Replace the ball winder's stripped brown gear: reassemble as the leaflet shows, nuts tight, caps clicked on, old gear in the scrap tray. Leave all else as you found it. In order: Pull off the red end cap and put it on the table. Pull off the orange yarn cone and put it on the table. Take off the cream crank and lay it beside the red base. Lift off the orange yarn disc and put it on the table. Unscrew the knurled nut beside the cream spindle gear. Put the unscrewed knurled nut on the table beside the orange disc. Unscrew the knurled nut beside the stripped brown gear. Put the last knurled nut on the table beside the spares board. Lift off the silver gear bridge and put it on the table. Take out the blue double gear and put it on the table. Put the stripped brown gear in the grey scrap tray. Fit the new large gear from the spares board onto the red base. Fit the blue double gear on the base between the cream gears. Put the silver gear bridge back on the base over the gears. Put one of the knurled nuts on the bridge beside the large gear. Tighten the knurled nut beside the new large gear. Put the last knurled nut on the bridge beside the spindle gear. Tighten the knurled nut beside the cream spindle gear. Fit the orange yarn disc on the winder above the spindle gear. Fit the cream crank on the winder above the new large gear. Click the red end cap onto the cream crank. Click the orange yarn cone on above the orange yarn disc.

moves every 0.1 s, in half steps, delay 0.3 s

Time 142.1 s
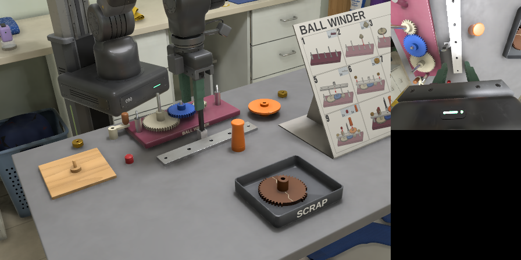C529 R494609471500600500554500416042e464502545

hold
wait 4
R500516500500500500512
R500538500
R501562502
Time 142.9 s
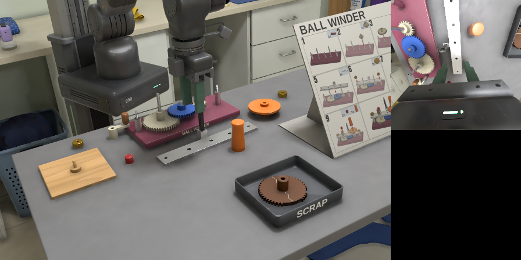C529 R494610471500600500554500416042e465503545

R499576503
R499578503
R499570503
R499550503
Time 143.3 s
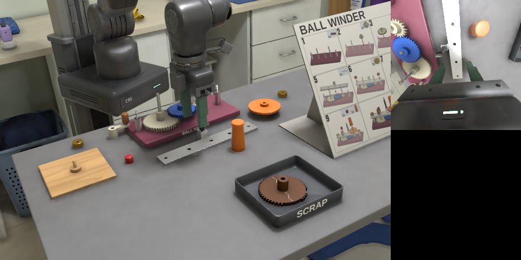C529 R494625471500600500554500416054e468507540

R499532503
R499518503
R501510502
R501504502
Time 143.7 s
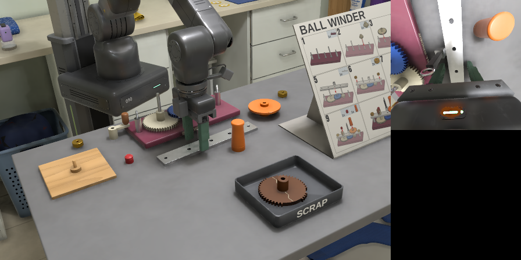C529 R494635471500600500554500416054e471513535

hold
hold
hold
R499498503500500500460
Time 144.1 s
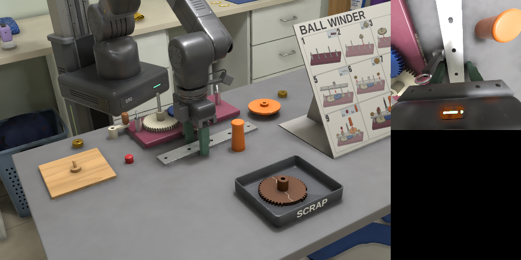C529 R494636471500600500554500416054e472514534

R499498503500500500460
R498498501500500500460
R498498501500500500460
R501498502500500500490
R501498502500500500490
R499488503500500500490
R498472505
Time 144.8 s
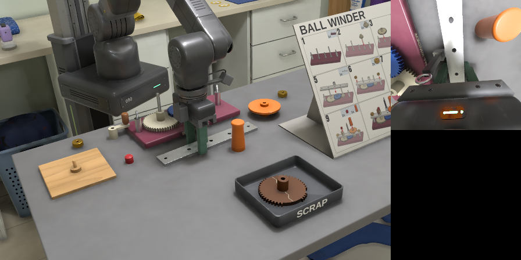C529 R494636471500600500554500416040e472514534

R491452516
R480434533
R471422547
R465422556
R464424558
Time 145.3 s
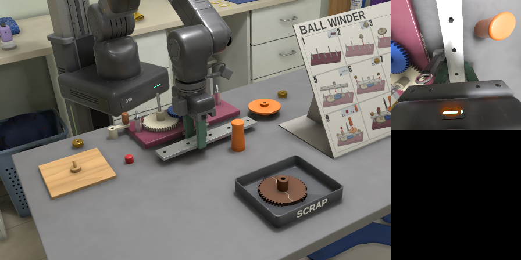C529 R492627474500600500554500416040e468507540

R464424558
R462430559
R461444562
R465468556
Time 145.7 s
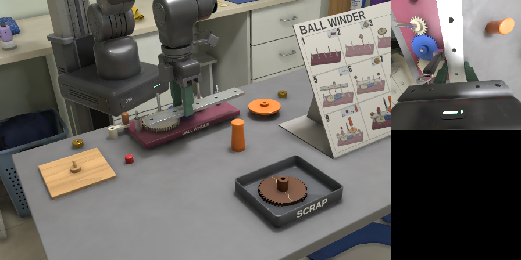C529 R486613485500600500554500416040e458495555

R475492541
R486510525
R493518511
R498518505
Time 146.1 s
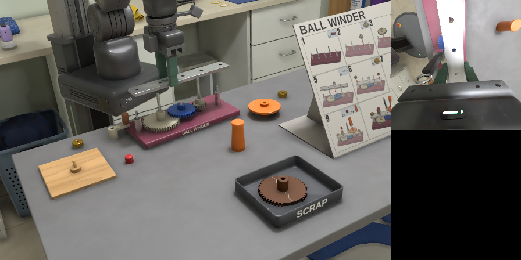C529 R478603497500600500554500416040e451489566

R499512503
R499506503
hold
hold
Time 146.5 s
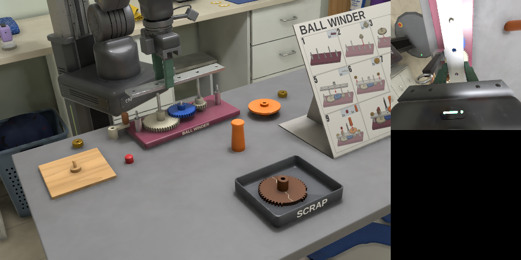C529 R477607499500600500554500416040e451489565

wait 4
R499500503
R499502503
R499510503
R498516501
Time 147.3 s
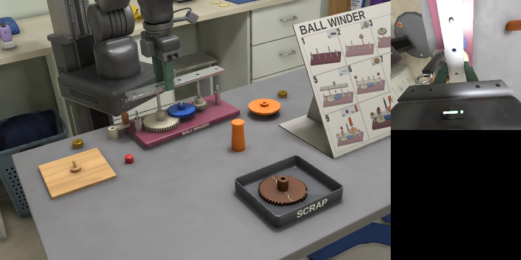C529 R477608499500600500554500416040e452489565

R498512501
hold
hold
hold
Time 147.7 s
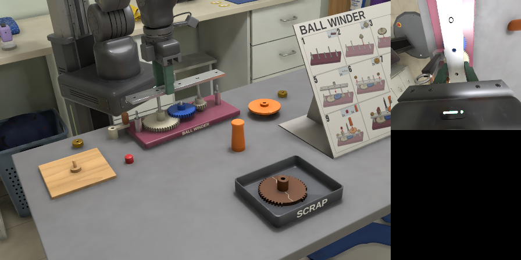C529 R476611499500600500554500416040e453490563

R501510502
R501524502
R501532502
R499530503
R499528503
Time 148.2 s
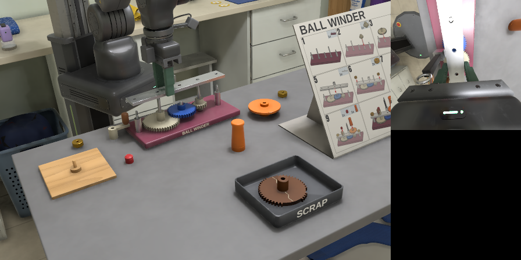C529 R477613499500600500554500416040e454491562

R499524503
R499516503
R499508503
R499502503
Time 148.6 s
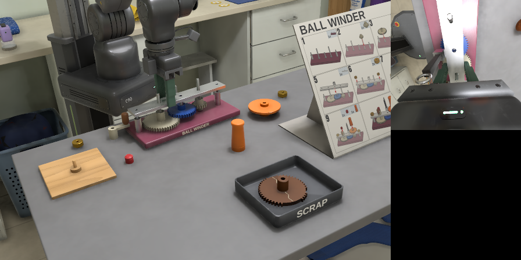C529 R477620499500600500554500416040e456493558

hold
hold
R501500502500500500515
hold
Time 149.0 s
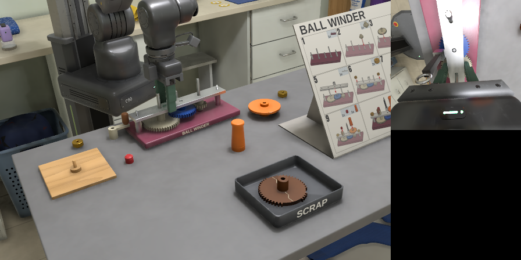C529 R477622499500600500554500416040e457494557

hold
hold
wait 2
R499488503
R496468501
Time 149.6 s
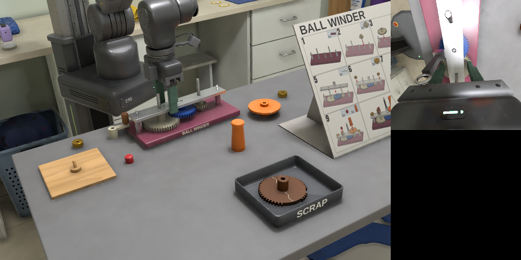C529 R477622499500600500554500416055e457494557

R484448497500490500500
R465434492500472500500
R442442483500454500500
R425464477500440500500
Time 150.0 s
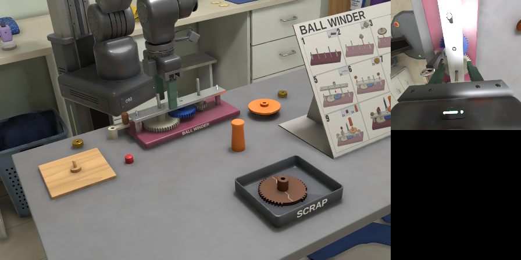C529 R474614498500600500559500419055e454492560

R413494473500430500500
R406520471498422501500
R403536470498420501500
R401540471501420502500
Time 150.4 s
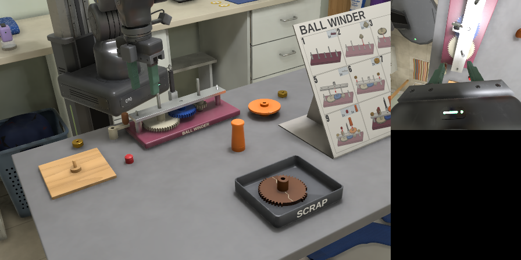C529 R457609493501600500589499455055e446489562

R401542471501420502500
R403542470498420501500
R411542473498426501500
R426542479499438503500
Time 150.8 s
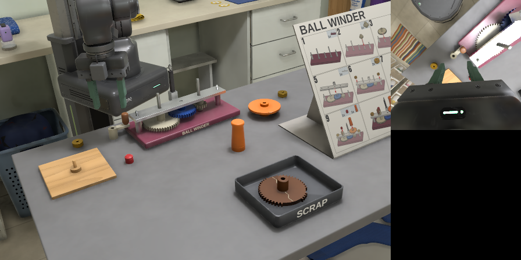C529 R438617487501600501600499507055e440492552

R450540487499458503500
R476536494499480503500
R494528500
R501518502498498501500
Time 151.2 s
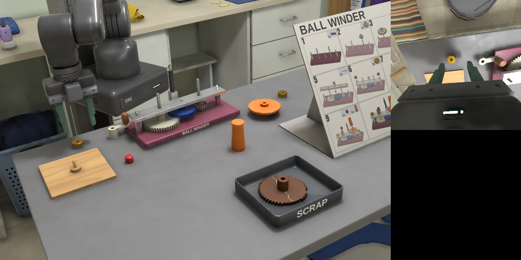C529 R422626482501600500586499551055e433497542

R501508502
R500502500500500500500
hold
R501498502
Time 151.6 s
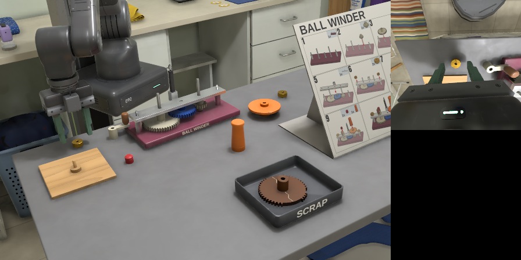C529 R421631482500600500584500554055e433499539

hold
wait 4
R501512502500500500488
R501524502
R501522502
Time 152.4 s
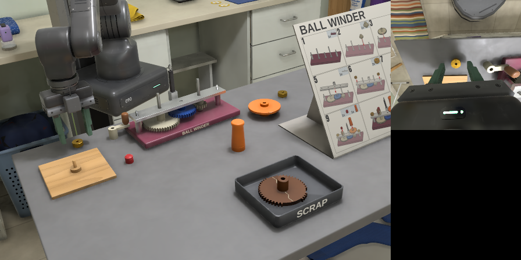C529 R421631482500600500584500553055e433500539

R501512502
hold
hold
hold
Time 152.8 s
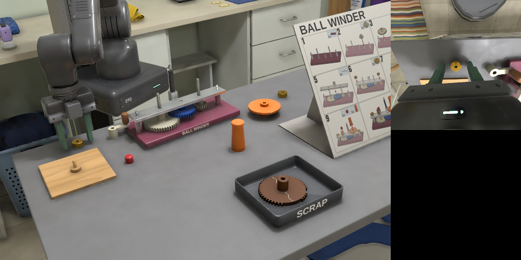C529 R421635482500600500584500554043e434502535

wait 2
R499500503500500500460
R499500503500500500460
R501498502500500500460
hold
R501498502498500501474
hold
R501490502500498500500
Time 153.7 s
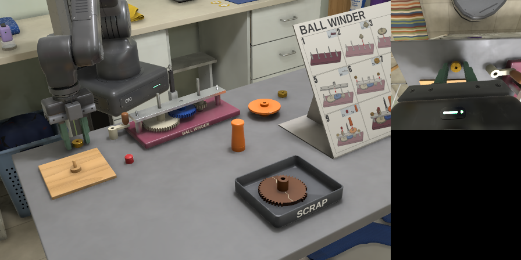C529 R421635482500600500584500554024e434502535

R501472502500496500500
R508462504500484500500
R518460504500464500500
R528464507500442500500
